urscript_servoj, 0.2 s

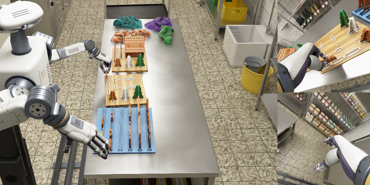R joints 52 117 -26 108 113 -74 5, 365 -507 1430, 0 0 -100, 100 0 0, 96, tips 15 -12 123, 21 106 124, 4 106 125, -13 107 122, -28 104 102. L joints -25 42 43 79 71 -58 -40, 331 669 958, 2 -1 -100, -99 -10 -2, 0, tips 15 -37 124, 17 -54 126, 6 -45 63, -10 -42 56, -22 -41 51. Torso joints 898. Base. Camera 511 -1254 2189, 1 81 -59, 100 -1 1
servoj([0.9092, 2.0471, -0.4597, 1.8893, 1.9715, -1.2883, 0.0888]) # right
rq_move(0) # right
set_thumb([0.015, -0.012, 0.123]) # right
set_index([0.021, 0.106, 0.124]) # right
set_middle([0.004, 0.106, 0.125]) # right
set_ring([-0.013, 0.107, 0.122]) # right
set_little([-0.028, 0.104, 0.102]) # right
servoj([-0.4295, 0.7371, 0.7508, 1.3740, 1.2319, -1.0149, -0.6918]) # left
rq_move(255) # left
set_thumb([0.015, -0.037, 0.124]) # left
set_index([0.017, -0.054, 0.126]) # left
set_middle([0.006, -0.045, 0.063]) # left
set_ring([-0.010, -0.042, 0.056]) # left
set_little([-0.022, -0.041, 0.051]) # left
set_torso([0.898])
set_base([0.000, 0.000, 0.0000])

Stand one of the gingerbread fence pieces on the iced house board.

servoj([0.9108, 2.0476, -0.4622, 1.8887, 1.9718, -1.2880, 0.0869]) # right
servoj([-0.3326, 0.7910, 0.7265, 1.1561, 1.2963, -0.9991, -0.8413]) # left
set_thumb([0.016, -0.048, 0.121]) # left
set_index([0.018, -0.043, 0.122]) # left
set_ring([-0.011, -0.042, 0.057]) # left
set_little([-0.021, -0.041, 0.052]) # left
set_base([0.000, 0.000, -0.0003])
